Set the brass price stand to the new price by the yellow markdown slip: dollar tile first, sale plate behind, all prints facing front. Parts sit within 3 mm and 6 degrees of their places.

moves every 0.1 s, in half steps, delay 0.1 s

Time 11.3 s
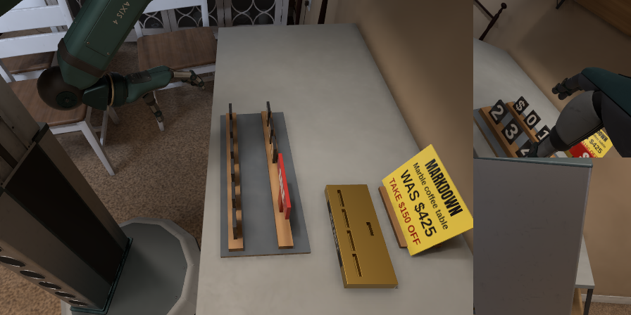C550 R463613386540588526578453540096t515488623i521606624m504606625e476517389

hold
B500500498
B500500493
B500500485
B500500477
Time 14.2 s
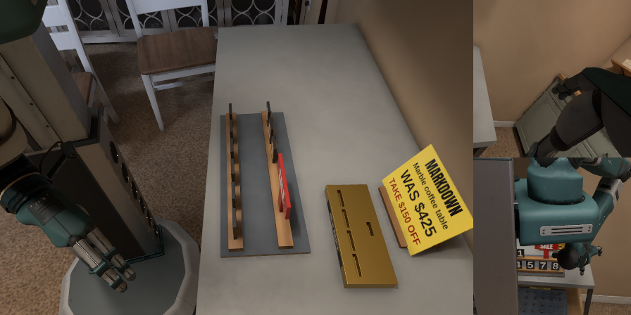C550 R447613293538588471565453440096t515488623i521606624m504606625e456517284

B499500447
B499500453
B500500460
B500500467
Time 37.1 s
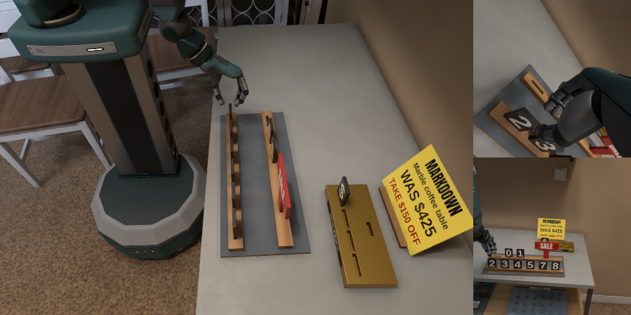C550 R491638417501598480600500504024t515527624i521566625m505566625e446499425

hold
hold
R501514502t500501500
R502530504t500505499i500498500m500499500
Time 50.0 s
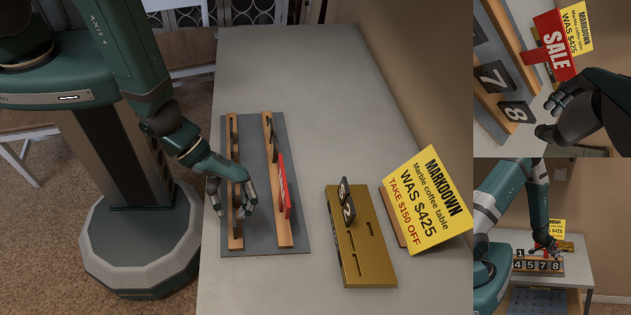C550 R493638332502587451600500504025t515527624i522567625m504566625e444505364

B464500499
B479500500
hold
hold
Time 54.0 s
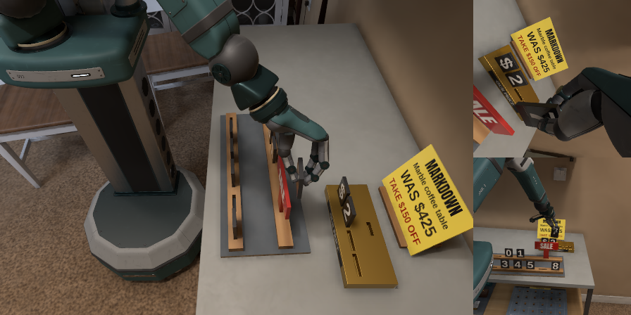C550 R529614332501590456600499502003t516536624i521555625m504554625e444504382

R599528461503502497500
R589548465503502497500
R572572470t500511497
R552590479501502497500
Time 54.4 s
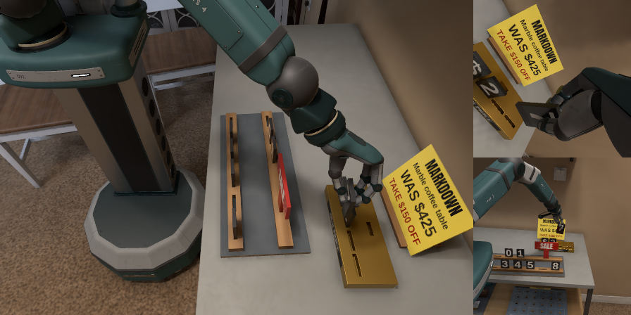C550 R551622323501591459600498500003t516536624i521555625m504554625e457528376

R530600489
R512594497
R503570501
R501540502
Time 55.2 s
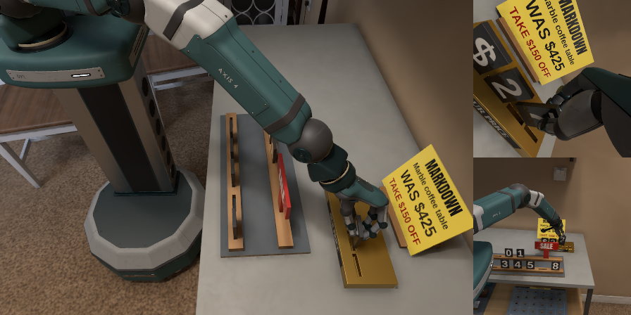C550 R557645321502591459600498499003t516536624i521555625m504554625e462548373

hold
R503506503495490509500
R506510504491482515500
R503512503494488511500
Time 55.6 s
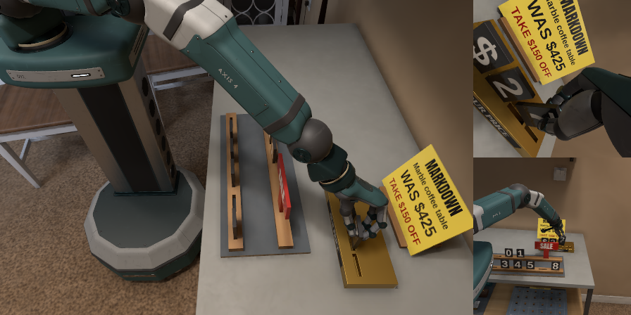C550 R557645321501591458600500502003t516536624i521555625m504554625e462549374

R501510502
R499512503
R499514503
hold
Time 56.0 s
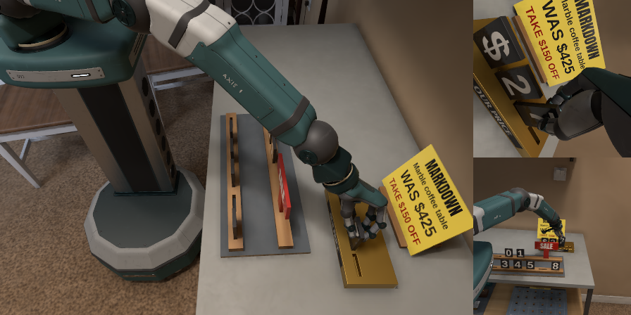C550 R557648321499590456600505507003t516536624i521555625m504554625e462552374

R500502500
Rt499511497m501494497
hold
R500500500
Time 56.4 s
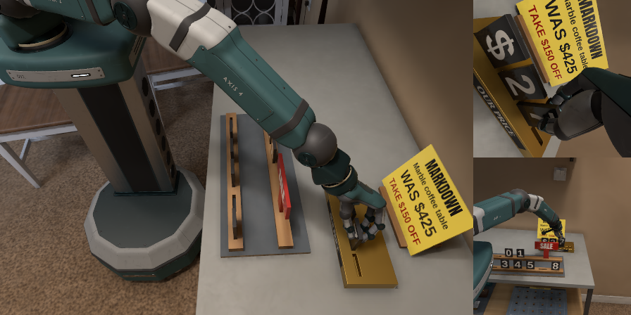C550 R557649321499590456600505507003t516536625i521555625m504553625e463553374

R501504502
R502510504501498502500
R502512504
R501512502
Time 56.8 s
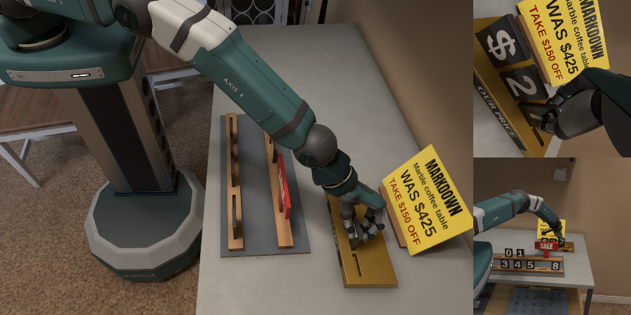C550 R558650321499590456600505508003t515536625i521555625m504553625e463554374

hold
hold
Rt499508498i500495499m500495498
Rt500503499i500498499m500498499
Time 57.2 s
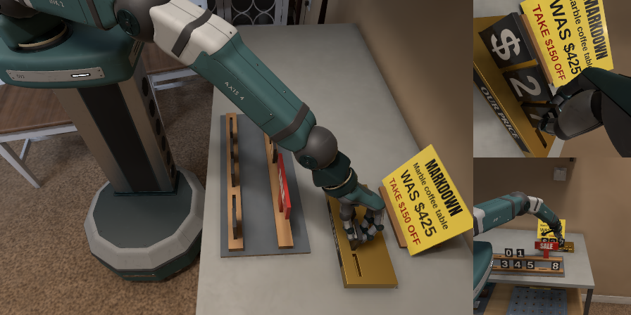C550 R558652322498590456600506508003t515536625i521555625m504553625e463556374

Rt500499500i500501500m500501500
Rt500497500i500503500m500503500
R500502500t500495500i500505500m500506500
Rt500490499i500511500m500512500
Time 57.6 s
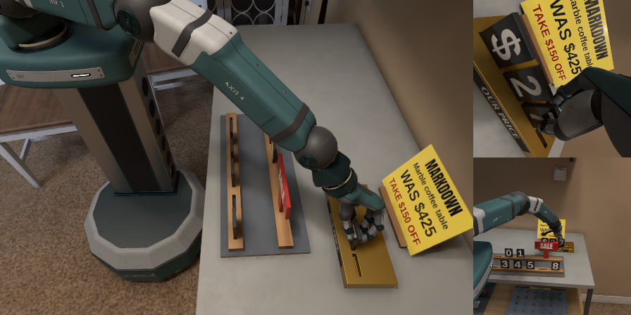C550 R558652322498590456600506508007t515534625i521556625m504555625e463556374

Rt500493499i500509500
Rt500497499i500506500
hold
Rt500501500
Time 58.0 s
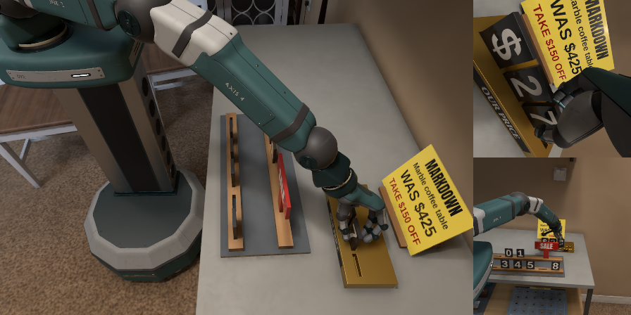C550 R558652322498590456600506508025t515526624i521566625m504566625e463556374

R500498500
R500484500
R498468501
R498454501
R496444502
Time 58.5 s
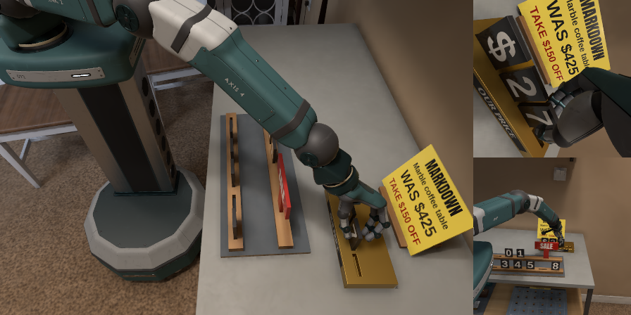C550 R558649322498590456600506508024t515527624i521566625m504567625e463553374

R490426507
R478414514
R454418529502502499500
R432436543
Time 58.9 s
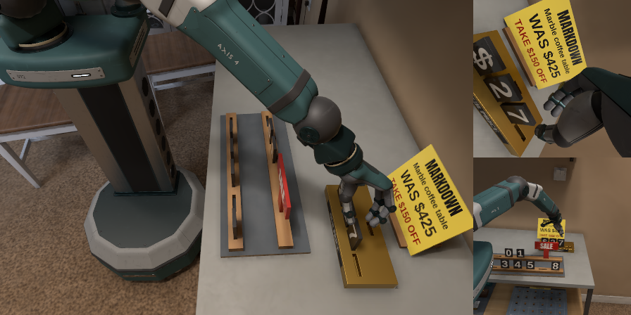C550 R556634323499590456600505508024t515527624i521566625m504567625e460538375

R417458554504502500500
R409476560504504500500
R406488559504504498500
R406494559504502498500
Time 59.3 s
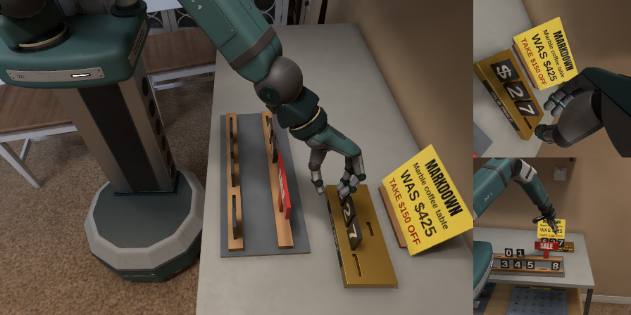C550 R539624334499591458600504507024t515527624i521566625m504567625e452514381

R406496559504502500500
R404496560504502500500
R406496559504502500500
R406500559504502500500
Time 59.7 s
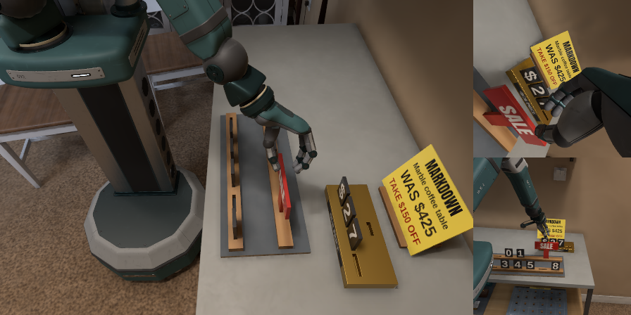C550 R519622348501591460600502505024t515527624i521566625m504567625e443501386

R409514560504502498500
R413532556
R430558544503500501500
R452576530503500501500
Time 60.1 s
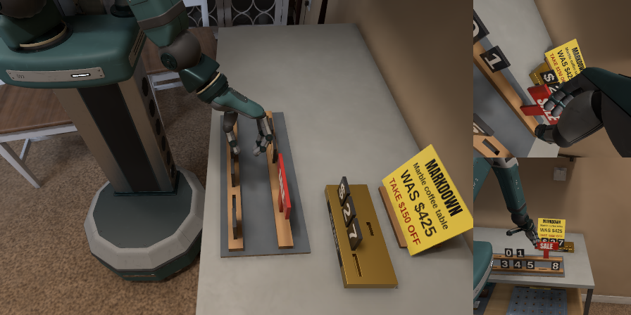C550 R499625360502592461600500504024t515527624i521566625m504567625e437494391

R475570518
R490550507
R496524502
hold
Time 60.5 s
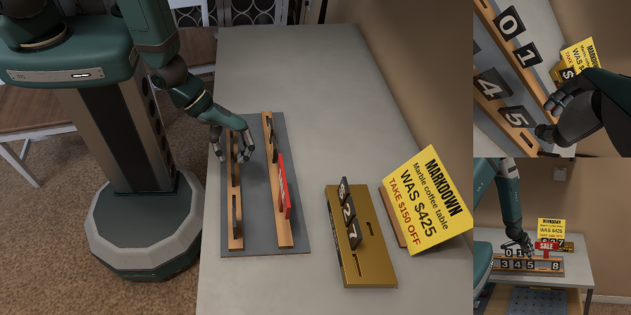C550 R493639365501593462600500504024t515527624i521566625m504567625e445502388

hold
R501512502
R501528502502502499500t500504500i500498500m500498500
R503542501t500503500m500497500
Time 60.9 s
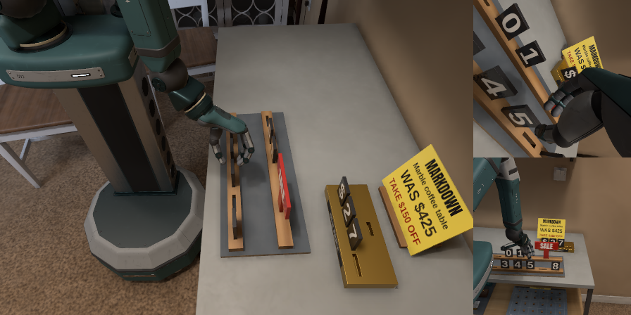C550 R493640365501593463600500504024t515527624i521566625m504567625e446504387

R500550500m500499500
R500544500t500503500i500496500m500496500
R500534500t500503500i500496500m500495500
R498518501t500503500i500496500
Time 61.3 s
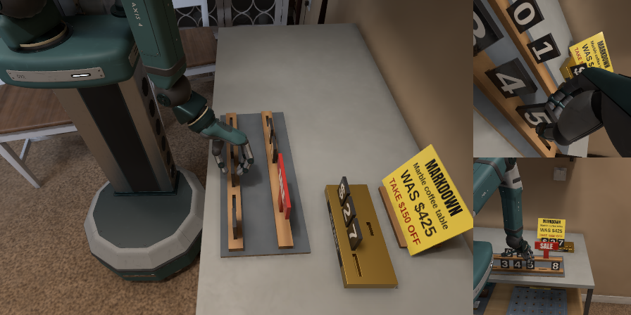C550 R493650365501593463600500503019t515530624i521564625m504564625e452512384

Rt500503500i500495500m500495500
Rt500503500m500495500
Rt500503500i500495500m500495500
Rt500503500i500495500m500495500
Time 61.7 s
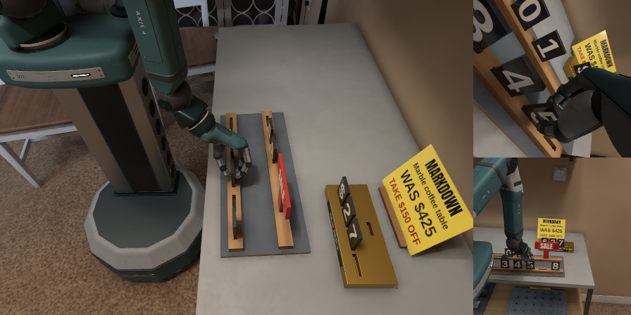C550 R493652365501593463600500503009t516534624i521558625m504558626e453514384

Rt499499500i500495500m500499500
Rt500501500i500499500m500499500
Rt500505498i500498498m500498498
R500494500t501510497i499496498m500496498
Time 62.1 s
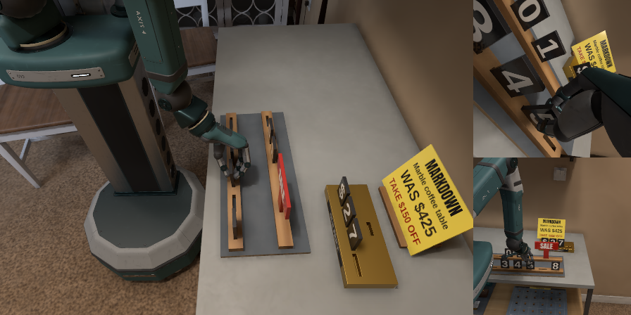C550 R493652365501593463600500504006t515534624i521555626m504555626e453514384

R500482500t501511497i499494498
R500466500i499494498
R498454501m500496498
R498438501i500493497
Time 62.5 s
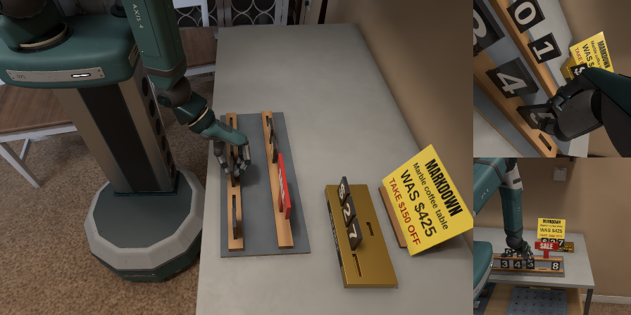C550 R493648365501593463600500504004t516536624i521555625m504555625e451511385

R500418500
R505402496
R512398488
R525406473498502501500
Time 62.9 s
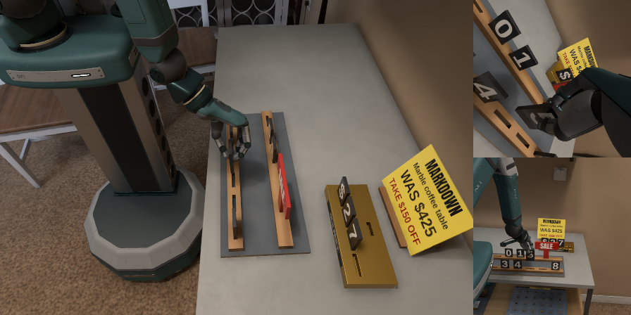C550 R494629364502593463600500504004t516536624i521555625m504555625e436493391

R545424458
R561444445498504501500
R573468433498504501500
R577488431498504501500
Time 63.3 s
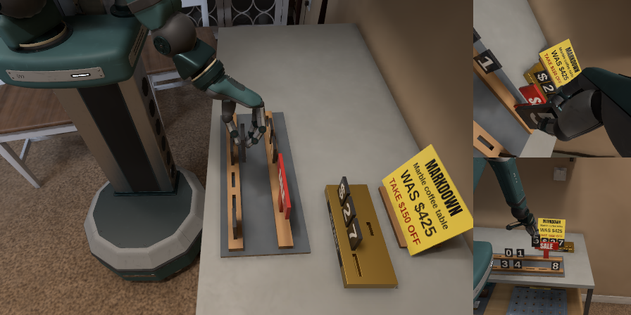C550 R504614355500593462600500501004t516536624i521555625m504555625e432491391

R578500430
R580504428497502499500
R578504428496502500500
R578504430
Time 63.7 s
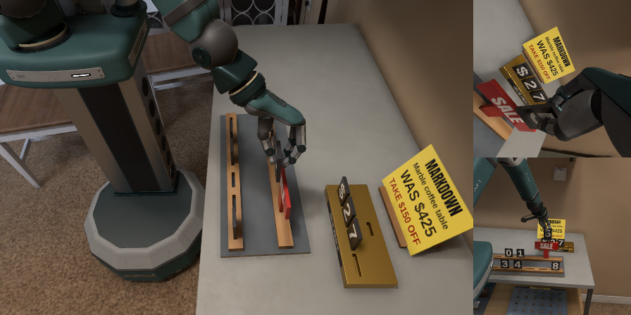C550 R519614341499592461600501499004t516536624i521555625m504555625e439498386

R578506430
R578506430497502499500
R579508432
R577516433496500500500
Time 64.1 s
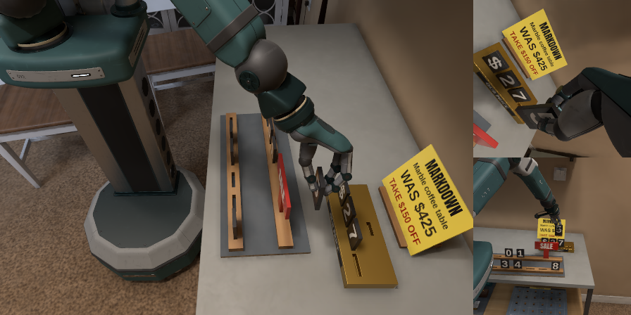C550 R536615326497592460600502498004t516536624i521555625m504555625e448510379

R574530435
R566550442
R554574454497500497500
R538590468
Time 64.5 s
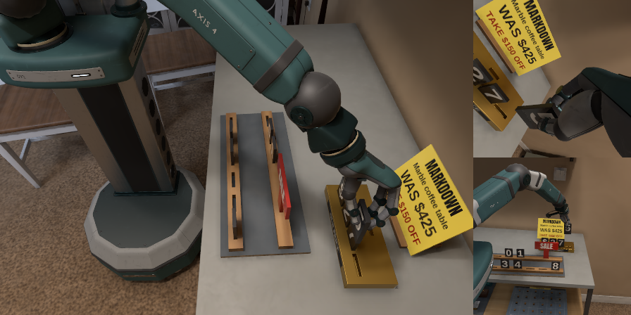C550 R552621312496591459600503498004t516536624i521555625m504555625e456532372

R521598484
R508588494
R502566499
R501538502
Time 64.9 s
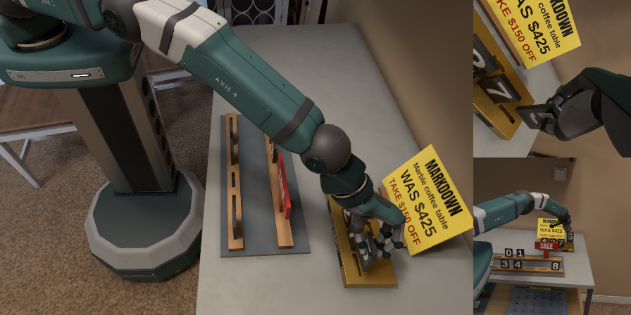C550 R557640308497591458600503498004t516536624i521555625m504555625e460556369

R501516502
hold
hold
R500486500
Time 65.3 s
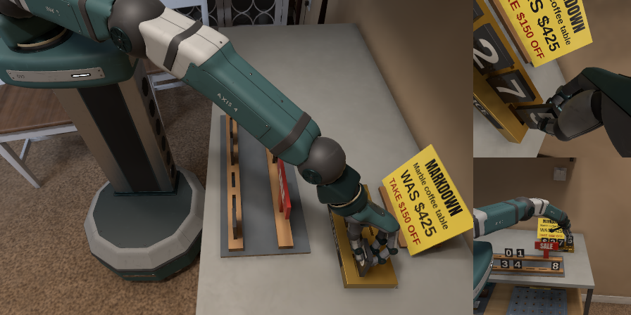C550 R557645308497590457600502498004t516536624i521555625m504555625e460560369

R500468500
R498444501
R498428501
R500436500
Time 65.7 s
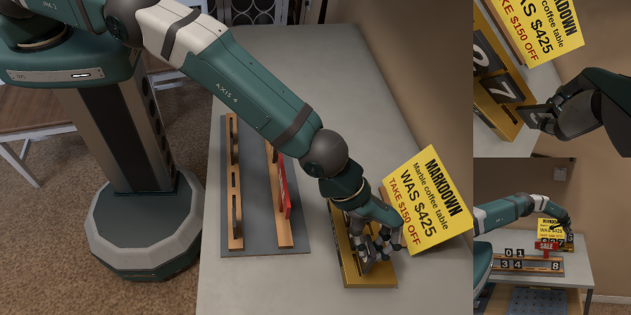C550 R557639308498590457600502498004t516536624i521555625m504555625e460554369

R500458500
R500480500
hold
hold
